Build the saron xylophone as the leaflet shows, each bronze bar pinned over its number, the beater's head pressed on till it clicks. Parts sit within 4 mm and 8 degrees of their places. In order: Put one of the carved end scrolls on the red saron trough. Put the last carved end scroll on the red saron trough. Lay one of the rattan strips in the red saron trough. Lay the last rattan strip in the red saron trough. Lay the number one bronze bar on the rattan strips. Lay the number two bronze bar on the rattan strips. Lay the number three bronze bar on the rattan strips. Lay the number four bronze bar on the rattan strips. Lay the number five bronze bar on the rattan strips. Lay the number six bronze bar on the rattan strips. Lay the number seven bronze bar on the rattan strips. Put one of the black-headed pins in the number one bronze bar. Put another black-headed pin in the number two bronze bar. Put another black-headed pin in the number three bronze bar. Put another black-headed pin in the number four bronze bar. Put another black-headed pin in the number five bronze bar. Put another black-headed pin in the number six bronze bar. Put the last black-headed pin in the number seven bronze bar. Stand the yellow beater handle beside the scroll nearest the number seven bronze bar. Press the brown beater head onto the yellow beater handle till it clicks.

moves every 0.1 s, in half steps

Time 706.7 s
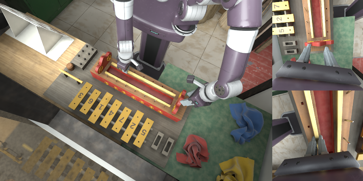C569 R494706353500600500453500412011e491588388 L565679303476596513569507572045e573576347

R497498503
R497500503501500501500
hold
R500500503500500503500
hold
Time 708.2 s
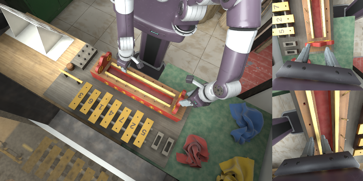C569 R494699353498600501453500412026e491585390 L564679303477596513570507571050e572576347

R471436519501490499500 L442508503492520497500
R446446539501478499500 L412514502489532497500
R423454553503468497500 L390516501487540496500
R409456561503462497500 L374518500485546496500
R404464562503458497500 L368522499485548496500
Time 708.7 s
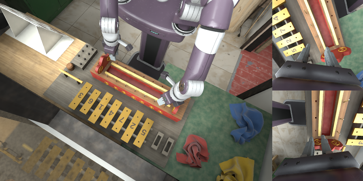C569 R476686364501600501476501403026e482573403 L537684303485598509590510543050e558577347

R404476562503458500500 L368522499483548497500
R407480559501458501500 L368522499483548497500
R410476559499458501500 L367520498482550495500
R410472559499458501500 L367520498482550495500
R411468561499458501500 L364520498483548497500
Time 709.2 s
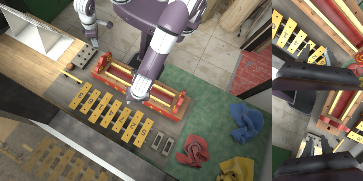C569 R452680380501600500515500401026e472567416 L503690303492600500600508498050e537584347

R419468557501460501500 L366520497483548497500
R426470550501466501500 L366522497483548497500
R437474541501472501500 L374522497484546498500
R450480535500476503500 L388524497484542498500
R464484526500482503500 L412530496487534498500
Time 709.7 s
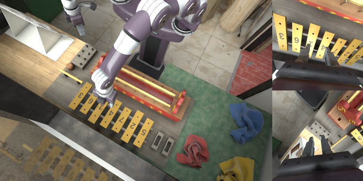C569 R436673391501600499541499409026e468564425 L470696302494599489591501458050e517599348

R477488519501488501500 L442540498492522500500
R487492510501494501500 L470542498496512501500
L489534497
R501498501 L500520497
L501508499
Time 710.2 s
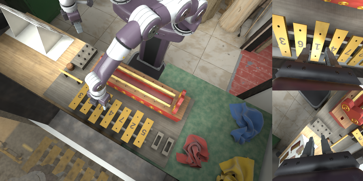C569 R433672393500600500544500410026e467564427 L464705301493599488587500451050e511609348

L503500500
hold
hold
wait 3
R503498500 L504498499
R504498499
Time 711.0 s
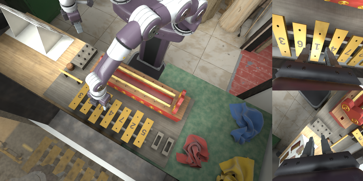C569 R433672393500600500544500410026e467564427 L464705301493599487587500451050e512609348

hold
hold
hold
L501510501
L500520497
L499528496
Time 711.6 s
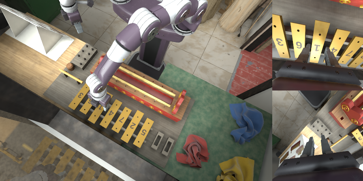C569 R433672392500600500544500410026e467564426 L464707301493599487587500451050e511611347

L497526494
L500522497
L500512497
L500506500
L501500501
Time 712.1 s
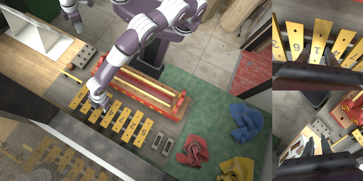C569 R433672392500600500544500410026e467564426 L463713300493599487587500451050e510616346

hold
hold
L503498500500500500460
L503498500500500500460
L501498501500500500460
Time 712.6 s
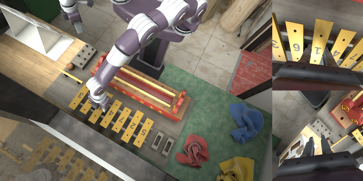C569 R433672392500600500544500410026e467564426 L464713300493599487587500451040e510616346

L501498501500500500490
L501494501500500500490
L503480503500500500490
L504458504
L510430513499500501500
L522416523
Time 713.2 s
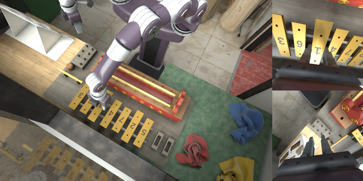C569 R433672392500600500544500410026e467564427 L464706301493599487587500451040e512610348

L548424521
L575448511
L603474500
L622490493501498499500
L632496492
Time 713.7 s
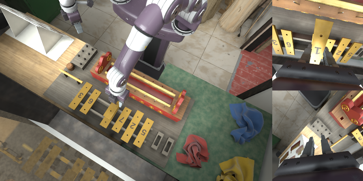C569 R433672392500600500544500410026e467564426 L488695302493599487588500452040e524591350

L633496491
L633496491501500499500
L632498492
L632498492501498499500
L630498493
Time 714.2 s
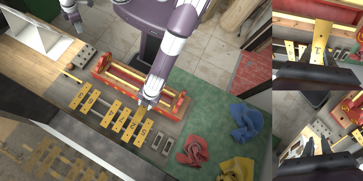C569 R433672392500600500544500410026e467564426 L522695299493599488588501452040e542584347

L629498501
L624496510
L603496534
L577496556
L551498562
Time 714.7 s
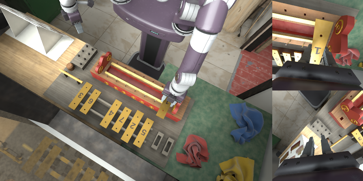C569 R434672392500600500544500410026e467564426 L547695305493599487588500452040e558579349

L535500556
L519506534
L510512516
hold
hold
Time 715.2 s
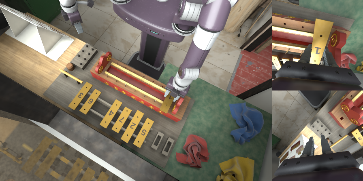C569 R433672392500600500544500410026e467564426 L552698312494599488588500453040e560578351

hold
hold
L500496503
hold
hold
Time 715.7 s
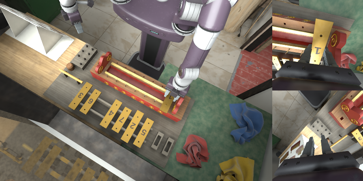C569 R433672392500600500544500410026e467564426 L552698312494599488588500453040e560578351

R500498503
hold
hold
hold
L499494504
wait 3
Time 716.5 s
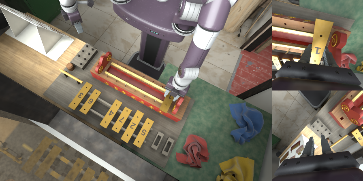C569 R433672392500600500544500410026e467564426 L552698313494599488588500453040e560578351

L499502501
L497510503
L499518504
L501520504
L500518503
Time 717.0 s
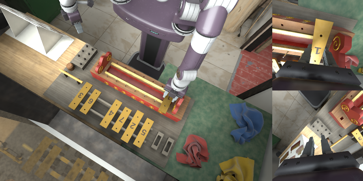C569 R433672392500600500544500410026e467564426 L552703313494599488588500453040e560581348

L500514503
L500508503
hold
hold
L501498501500500500514
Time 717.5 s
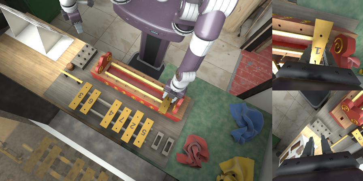C569 R433672392500600500544500410026e467564426 L552705313494599488588500453042e559583347

L501498501500500500510
hold
L500498503
L500496503
L501480504
